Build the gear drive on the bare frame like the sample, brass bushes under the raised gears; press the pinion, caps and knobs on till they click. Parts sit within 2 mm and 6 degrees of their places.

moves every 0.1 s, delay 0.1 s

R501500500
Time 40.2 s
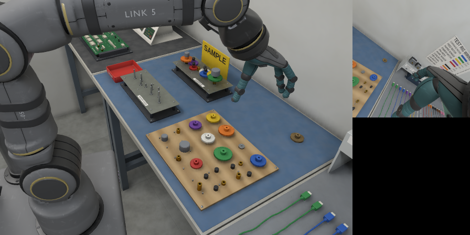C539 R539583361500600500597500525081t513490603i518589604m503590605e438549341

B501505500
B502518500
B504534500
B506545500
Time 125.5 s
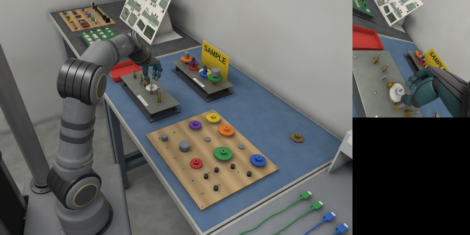C539 R478649478500600500564500577022t513522605i520556606m506556605e448590380

R527488439500502500500
R529497435500502500500
R530504434500503500500
R530511434
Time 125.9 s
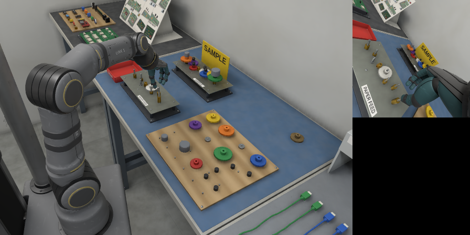C539 R486644460500600500565499576021t513523605i520556606m506556605e438586368

R530515434499503500500
R530517434
R529518434499502500500
R529518434499502500500
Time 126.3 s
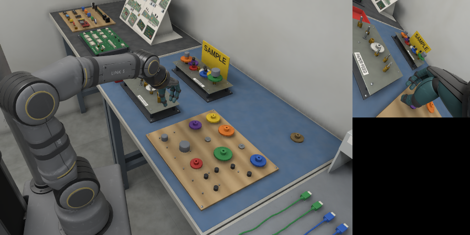C539 R495648439500600501568499574021t513523605i520556606m506556605e428587360

R529518435
R529518435499502500500
R529518435500502500500
R528517437500503500500
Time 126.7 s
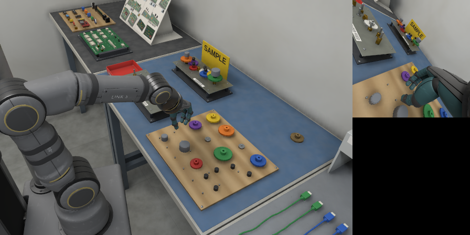C539 R504654418500600500569499572021t513523605i520556606m506556605e425588355

R527516441
R522513453499502500500
R516510465
R509505480
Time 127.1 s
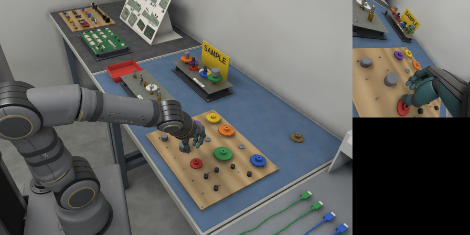C539 R513659398500600501571499570021t513523605i520556606m506556605e426588352

hold
hold
hold
hold
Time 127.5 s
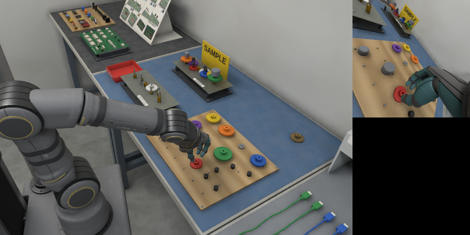C539 R515660393500600500571500570021t513523605i520556606m506556605e427588352

hold
hold
hold
R500501501
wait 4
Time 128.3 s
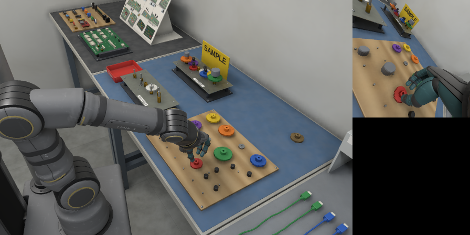C539 R515661394500600500571500570021t513523605i520556606m506556605e427588352

R501506499
R501512499t500504500i500496500m500497500
R501517499t500506500i500494500m500495500
R501516500t500506500i500493500m500495500
R500511500t500506500i500493500m500495500
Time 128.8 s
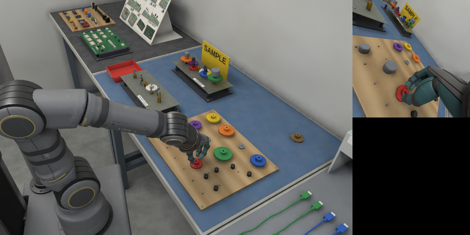C539 R515664393500600500571500570016t513526605i520553606m506554605e429587353

Rt500506500i500493500m500495500
Rt500501499i500497500m500495500
Rt500505499i499498499m500499500
Rt501509497i499497498m499498498
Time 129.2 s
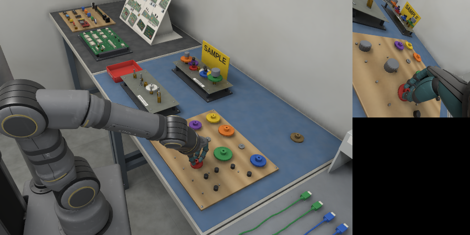C539 R515665394501600500571499570007t512528606i521547606m506549606e429587353

R500504499t501512496i499496498m499498498
hold
Rt501510497m500497499
hold
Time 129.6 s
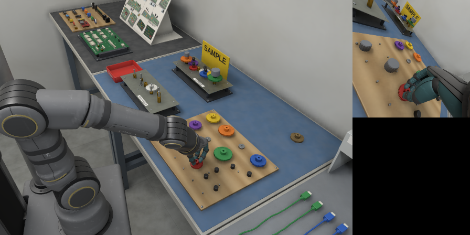C539 R515666394501600500571499570006t513530605i520546605m505549605e429587353

hold
R500493499
R500485500
R499480504
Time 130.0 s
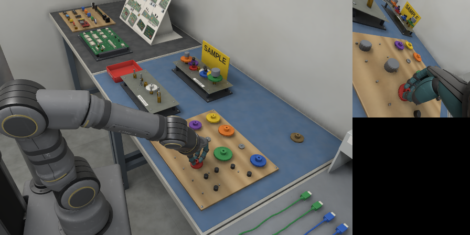C539 R515666393501600500571499570006t513530605i520546605m505550605e429587353

R495480511
R488480524500501500500
R481477537
R474475550500502500500
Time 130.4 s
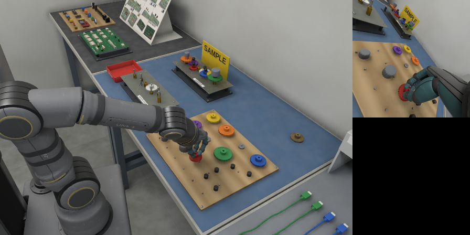C539 R513659396500600500571500570006t512530605i521547605m505550605e426588352

R471474557
R468474561500502500500
R467474563500502501500
R467474563501502501500
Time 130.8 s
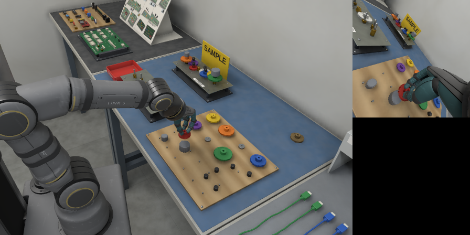C539 R505651414501600499573500569006t512530605i521547605m505550605e422588354

R467475564501502501500
R467479564501502500500
R467485564501502500500
R466494565501502500500
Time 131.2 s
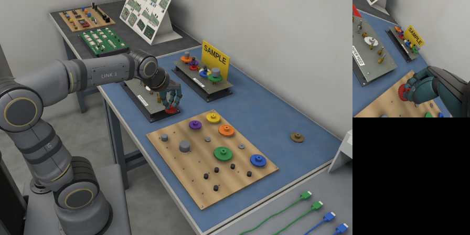C539 R494643434500600499574500567006t512530605i521547605m505550605e423588358

R466502565501502500500
R466508566501502500500t501508498m500495498
R466510566501502500500
R466509566502502501500
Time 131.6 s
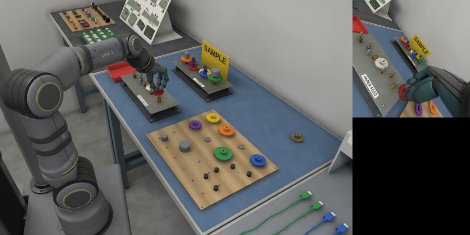C539 R483643456501600499576500565006t512530605i521547605m505550605e432587366

R466509566502502501500
R468510562502503500500
R472513556
R479513541
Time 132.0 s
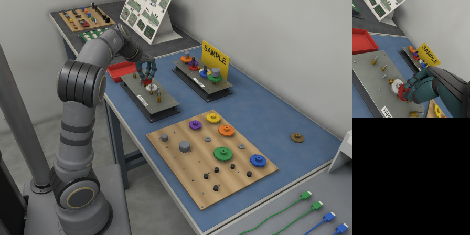C539 R472646477499600499577501564006t512530605i520547605m505550605e451591380

R487511526
R493507512
hold
hold
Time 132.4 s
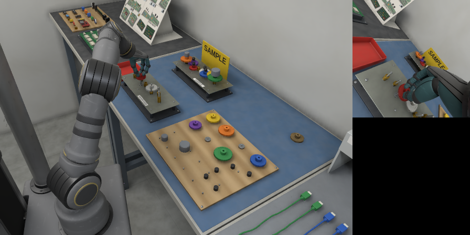C539 R466650488500600500578500562006t512530605i520547605m505550605e456596392

hold
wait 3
R502498499
hold
hold
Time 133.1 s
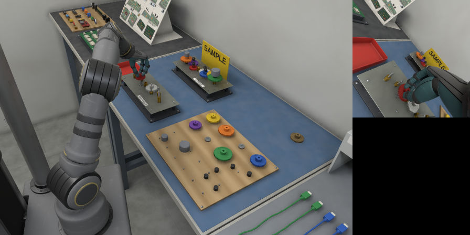C539 R466650489500600500578500562006t512530605i520547605m505550605e455597392

hold
hold
R500500499498500500500
R500502500495500501500
R500504500493500501500t502509498
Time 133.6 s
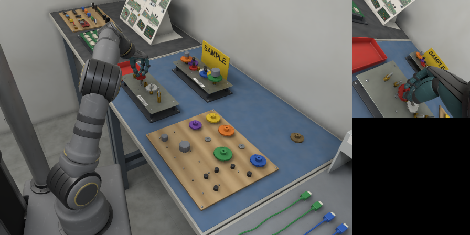C539 R466650489500600499578500562006t512530605i520547605m505550605e456597392

R501506500
R501506499
R501506499
R501506499
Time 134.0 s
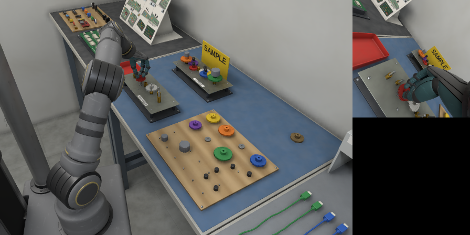C539 R466652489499600494578505562006t513530605i521547605m505549605e456599395

R501507499
R501507499
R501506499
R501506500
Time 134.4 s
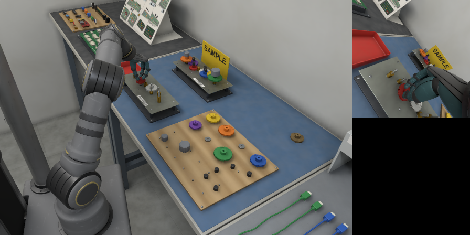C539 R466654489499600493578505562006t513530605i521547605m505549605e456599395

R501506500
R501506499t501504499i499498499m500498499
R501506499t500501500i500501500m500501500
R501505499t500499500
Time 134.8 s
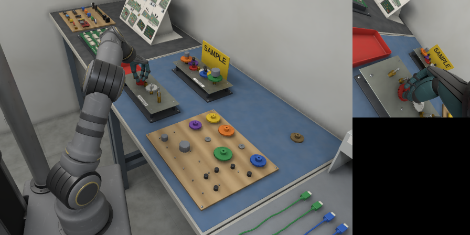C539 R466656489499600493578505562006t513529605i520547605m506549605e457599395

Rt500498500i500501500m500502500
Rt500498500i500502500m500502500
Rt500497500i500503500m500503500
Rt500493499i500509500m500507500
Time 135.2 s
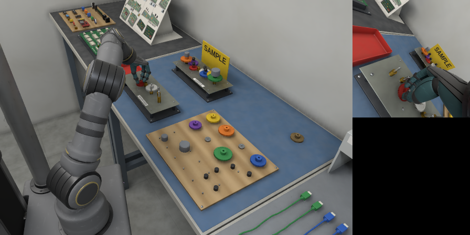C539 R466657489499600493578505562011t513527606i521549606m506552605e457599395

Rt500495499m500505500
Ri499506500m500502500
Ri499501500
R501499499
